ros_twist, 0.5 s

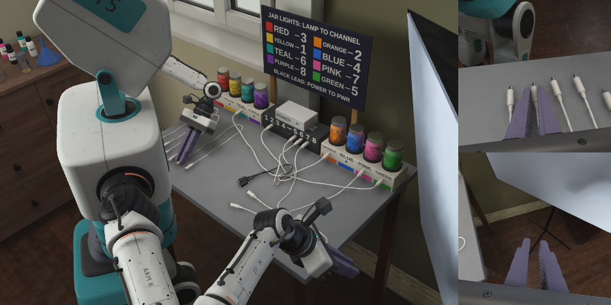R 470 -350 952, 65 0 -76, 0 -100 0, 17. L 209 351 797, -61 -37 -71, -52 86 0, 10. Base. Camera 120 -908 1801, 16 77 -62, 96 -27 -9

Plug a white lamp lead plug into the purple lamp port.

right_twist: {linear: {x: 0.000, y: 0.000, z: 0.000}, angular: {x: 0.00, y: 0.00, z: 0.00}}
right_gripper: {position: 0.017}
left_twist: {linear: {x: 0.000, y: 0.000, z: 0.055}, angular: {x: 0.00, y: 0.00, z: 0.00}}
left_gripper: {position: 0.000}
cmd_vel: {linear: {x: 0.000, y: 0.000}, angular: {z: 0.000}}
